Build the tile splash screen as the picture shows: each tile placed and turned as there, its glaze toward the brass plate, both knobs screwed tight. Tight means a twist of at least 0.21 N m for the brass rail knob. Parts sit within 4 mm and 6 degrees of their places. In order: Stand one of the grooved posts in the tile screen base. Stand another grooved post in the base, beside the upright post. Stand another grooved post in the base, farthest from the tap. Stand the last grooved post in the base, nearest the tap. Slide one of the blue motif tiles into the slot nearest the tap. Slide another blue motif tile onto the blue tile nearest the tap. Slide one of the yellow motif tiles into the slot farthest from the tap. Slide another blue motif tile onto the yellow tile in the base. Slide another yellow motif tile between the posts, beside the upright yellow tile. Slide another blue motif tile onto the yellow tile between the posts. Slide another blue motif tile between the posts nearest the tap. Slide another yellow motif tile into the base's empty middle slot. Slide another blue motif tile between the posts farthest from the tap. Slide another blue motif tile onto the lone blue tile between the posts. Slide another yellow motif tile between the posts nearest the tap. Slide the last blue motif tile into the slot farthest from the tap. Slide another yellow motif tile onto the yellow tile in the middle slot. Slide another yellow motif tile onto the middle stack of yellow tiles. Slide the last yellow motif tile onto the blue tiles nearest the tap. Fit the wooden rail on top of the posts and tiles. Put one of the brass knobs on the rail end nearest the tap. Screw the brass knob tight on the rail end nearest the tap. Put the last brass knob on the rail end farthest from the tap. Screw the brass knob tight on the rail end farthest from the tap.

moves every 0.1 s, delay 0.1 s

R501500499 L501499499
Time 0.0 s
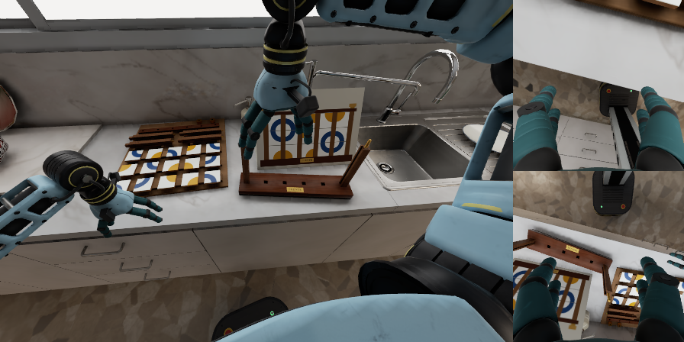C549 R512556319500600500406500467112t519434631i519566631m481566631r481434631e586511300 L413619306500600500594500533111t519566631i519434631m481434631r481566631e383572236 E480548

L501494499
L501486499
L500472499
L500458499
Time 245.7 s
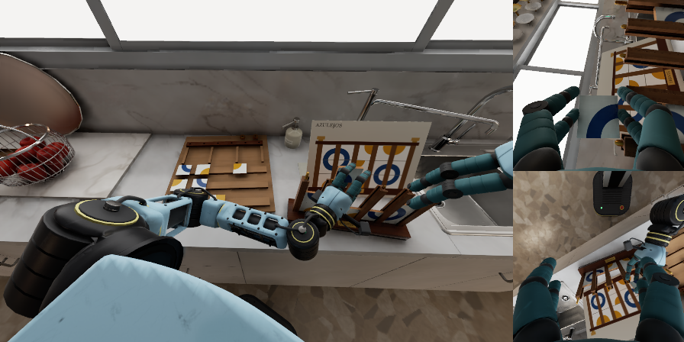C549 R579556278500600500415500553112t519434631i519566631m481566631r481434631e609511208 L567590320573493568511599498050t518533631i519466631m481465631r481535631e456605308 E532549

L498504499m500524495r500473494
L497504500
L497505500r500473493
L497506500500500501500m500524494
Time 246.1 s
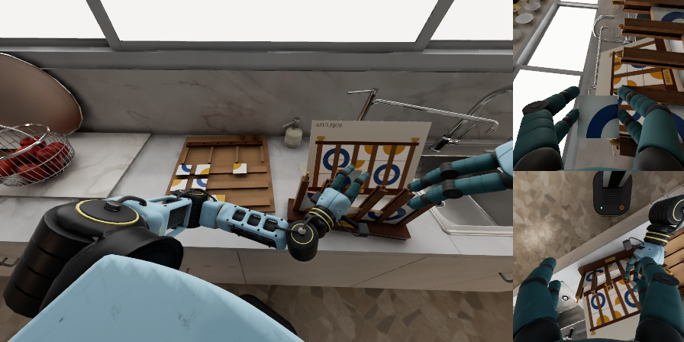C549 R579556278500600500415500553112t519434631i519566631m481566631r481434631e609511208 L567592319573493568511599498050t518533631i519466631m481465631r481535631e455605308 E532549

L498506499501500502500m500525494r500472493
L500507499501500504500
L501507499501500505500
L501507499501500506500
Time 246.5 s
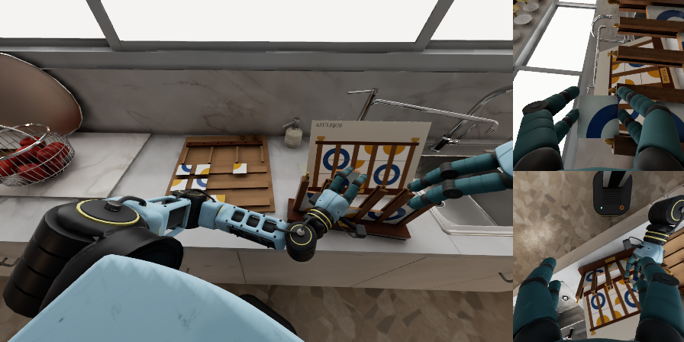C549 R579556278500600500415500553112t519434631i519566631m481566631r481434631e609511208 L567594320573494568509600499050t518533631i519466631m481465631r481535631e455605308 E532549

L500506499501501505500m500526494r500471493e502497504
L500506499501501504500e501497504
L500506499500500503500r500471492
L500507499500500503500
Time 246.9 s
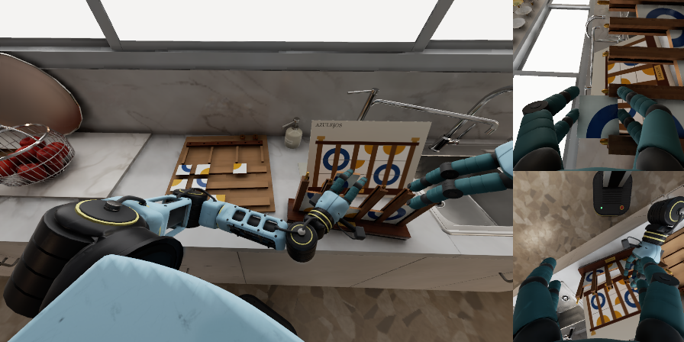C549 R579556278500600500415500553112t519434631i519566631m481566631r481434631e609511208 L567596319574498567503600500050t518533631i519466631m481465631r481535631e455605308 E532549

Lm500527493
L499503499500500502500r500470492
hold
hold
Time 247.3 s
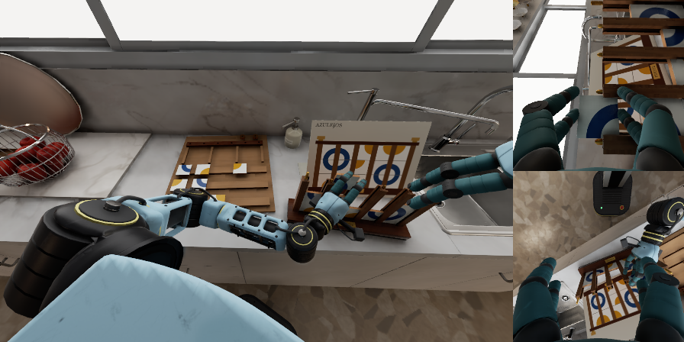C549 R579556278500600500415500553112t519434631i519566631m481566631r481434631e609511208 L568598319574500567500600500050t518533631i519466631m481465631r481535631e455605308 E532549

Lm500528493
hold
L499501499t500508500i500492500m500521496r500477495
L499504499m500519496r500478495
L499507499m500518496r500479495
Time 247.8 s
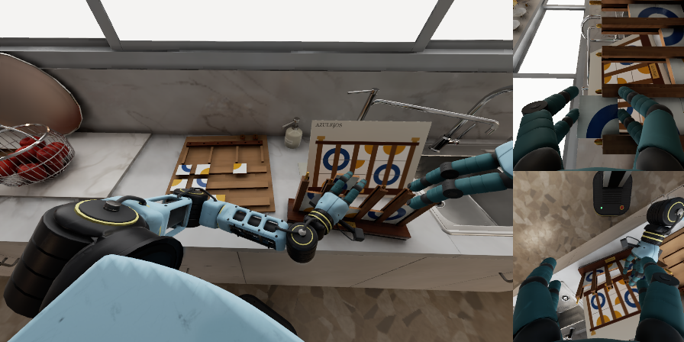C549 R579556278500600500415500553112t519434631i519566631m481566631r481434631e609511208 L568599319574500568500600500057t518537632i519463631m481465631r481535631e455605308 E532549

L499510500m500517497r500480496
L499510499m500516497r500482496
L498507497m500516497r500483497
L498504493m500515497r500484497
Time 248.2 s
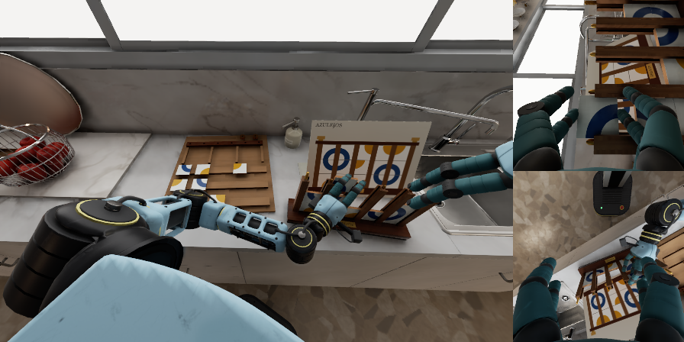C549 R579556278500600500415500553112t519434631i519566631m481566631r481434631e609511208 L568602319574500568500600500066t518541631i519459631m481464631r481535631e455606307 E532549

L497503492m500514498r500486498
L497503490m500513498r500487498
L497503489m500512498r500488498
L497503486m500511498r500489498
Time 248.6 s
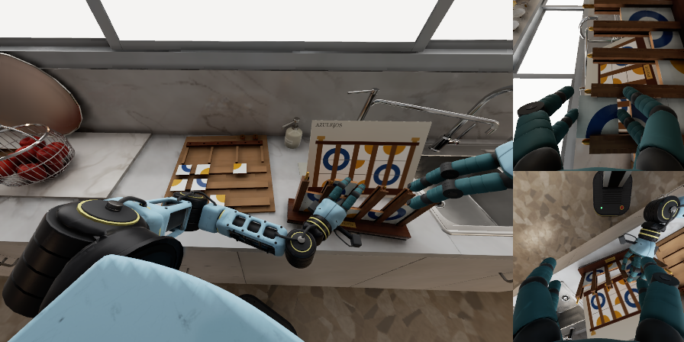C549 R579556278500600500415500553112t519434631i519566631m481566631r481434631e609511208 L567603318574500568500600500066t518541631i519459631m481464631r481535631e455606306 E532549

L496500481m500510499r500491499
L496497478m500509499r500493499e504503495
L497496483m500493501r500508501
L498498491m500488501r500513501
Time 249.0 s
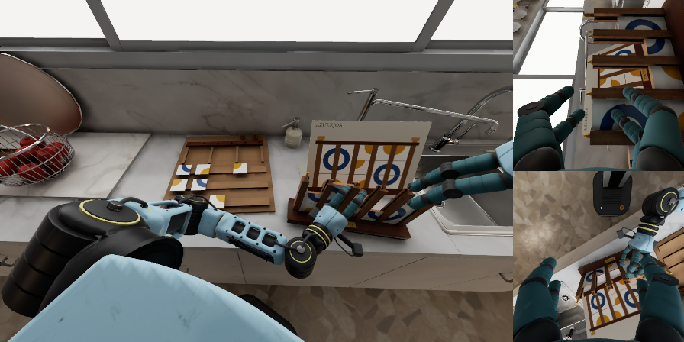C549 R579556278500600500415500553112t519434631i519566631m481566631r481434631e609511209 L566603312574500567500600500066t518541631i519459631m481472630r481527630e455608305 E532549

Lm500488501r500513501
Lm500492500
Lm500496500
Lr500502500
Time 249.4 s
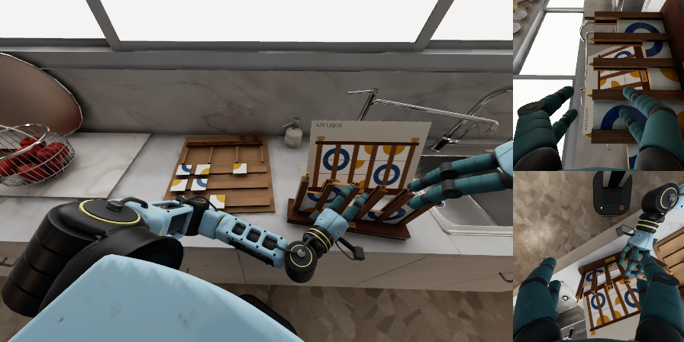C549 R579556278500600500415500553112t519434631i519566631m481566631r481434631e609511208 L566603311574500568500600500066t518541631i519459631m481460631r481540631e456608304 E532549

L490500499498497499500
L479501499495493497500r500501500
L463502498491486496500
L449502498487480495500
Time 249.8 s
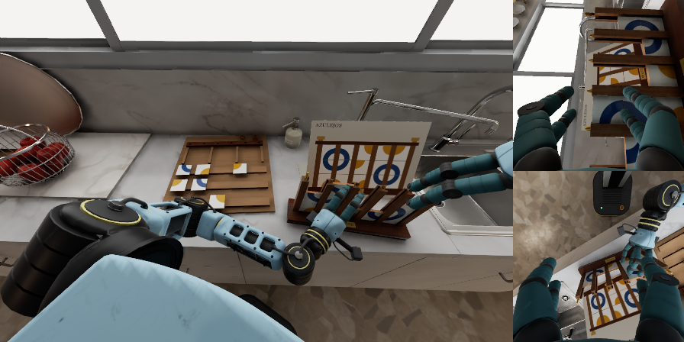C549 R579556278500600500415500553112t519434631i519566631m481566631r481434631e609511208 L563603311571501570501600497066t518541631i519459631m481459631r481541631e455609303 E532549

L437503500484473493500e482514475
L428505505482467491500e482514473
L423508514481463489500e481512474
L421510523481460486500e477513467
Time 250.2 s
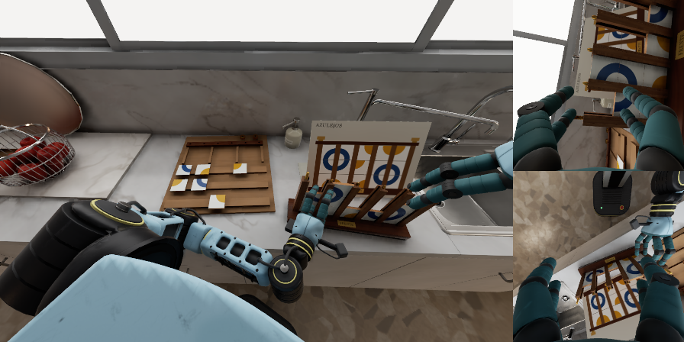C549 R579556278500600500415500553112t519434631i519566631m481566631r481434631e609511209 L544604312550511586511598481066t518541631i519459631m481459631r481541631e449612297 E532549

L422512532482460484500e473513457
L423514539483461483500e472512450
L424516545485463483500e472507456
L425516550486465482500e474501471
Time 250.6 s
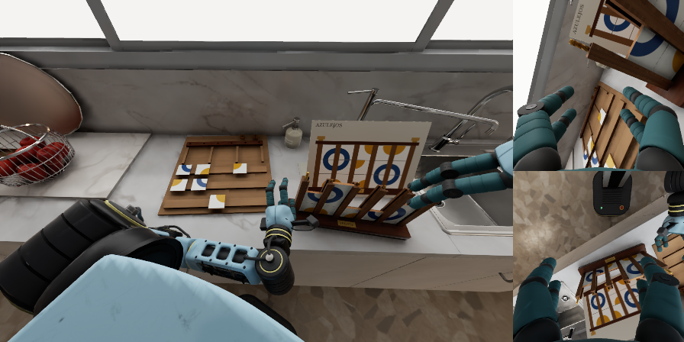C549 R579556278500600500415500553112t519434631i519566631m481566631r481434631e609511209 L519608323515525596537588471066t518541631i519459631m481459631r481541631e440616285 E532549

L427516553488467481500e475495485
L429515555489469480500e476493493
L430515556489472479500e476491496
L430514557490474478500e476491496
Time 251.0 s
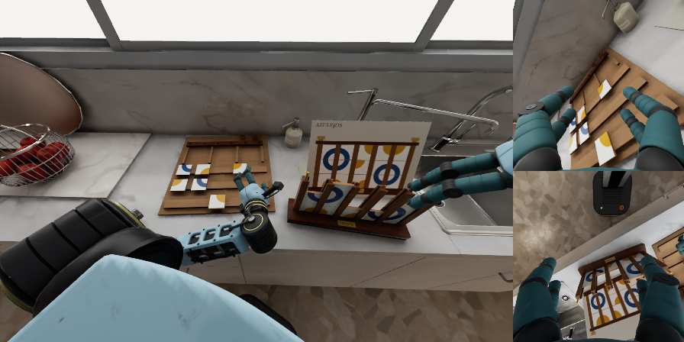C549 R579556278500600500415500553112t519434631i519566631m481566631r481434631e609511209 L499613338492536593560576476066t518541631i519459631m481459631r481541631e431615278 E532549

L429513556490477478500e476490496
L428512555491479478500e478490495
L427511553491481477500e480490493
L425511551491483477500e482491493
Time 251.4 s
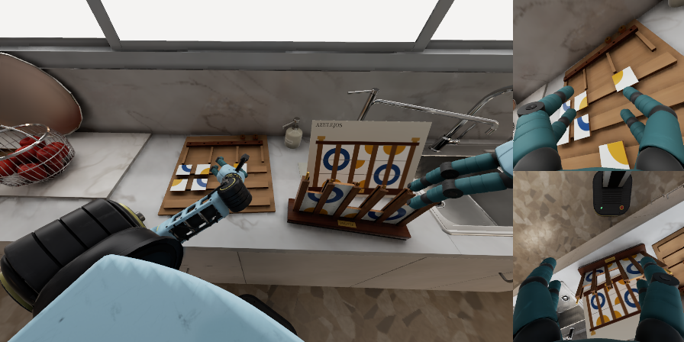C549 R579556278500600500415500553112t519434631i519566631m481566631r481434631e610511209 L475619358478552583583555487066t518541631i519459631m481459631r481541631e423612277 E532549

L422511548490486476500e484492492
L420510545491488476500e485492494
L419509539491490476500e486492495
L420509532492492477500e487491498
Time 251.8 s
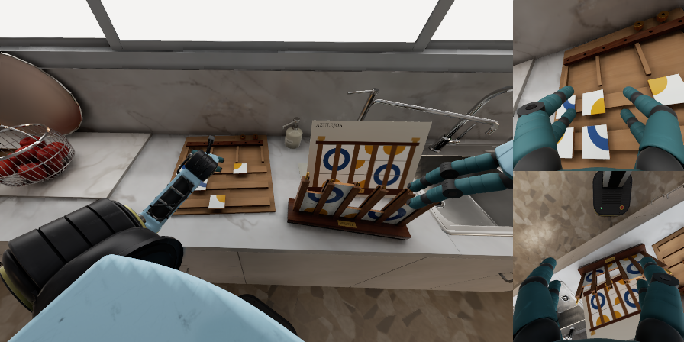C549 R579556278500600500415500553112t519434631i519566631m481566631r481434631e610511208 L451623373481566573595531496066t518541631i519459631m481459631r481541631e418609275 E532549

L426509524492494479500e488492499
L434509516493496481500e489492500
L448510509494496485500
L463511504495496488500
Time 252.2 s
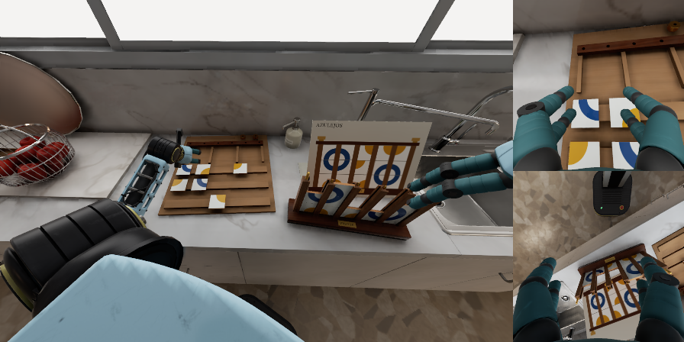C549 R579556278500600500415500553112t519434631i519566631m481566631r481434631e610511208 L429627381494576565600509500066t518541631i519459631m481459631r481541631e414607274 E532549

L478510501
L489506500498498496500
hold
hold
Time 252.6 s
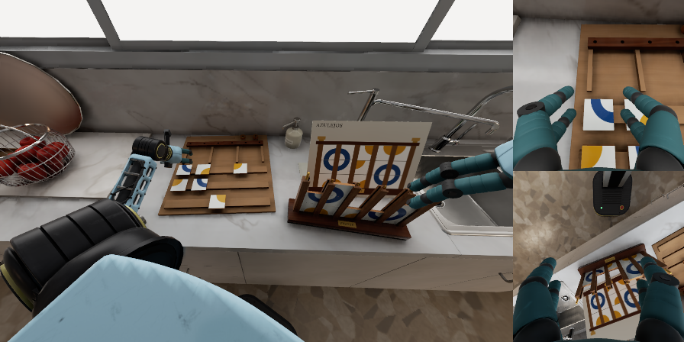C549 R579556278500600500415500553112t519434631i519566631m481566631r481434631e610511208 L422630382498579562600500502066t518541631i519459631m481459631r481541631e413606274 E532549

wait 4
L501499498
hold
L501499498
hold
hold
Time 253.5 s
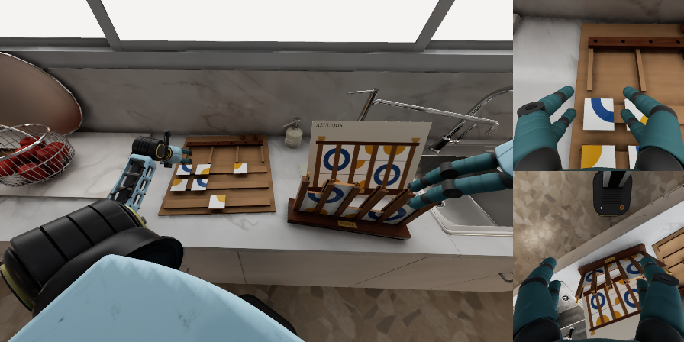C549 R579556278500600500415500553112t519434631i519566631m481566631r481434631e610511209 L422630382498579561600500503066t518541631i519459631m481459631r481541631e413606274 E532549

L501507499
L501515498
L502523498
L501526498
L501524499
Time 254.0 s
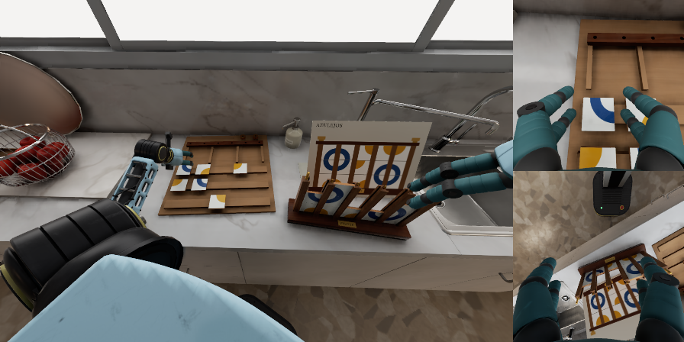C549 R579556278500600500415500553112t519434631i519566631m481566631r481434631e610511209 L422634382498579561600500503066t518541631i519459631m481459631r481541631e414607273 E532549

L500519499
L500512498
L500505498
hold
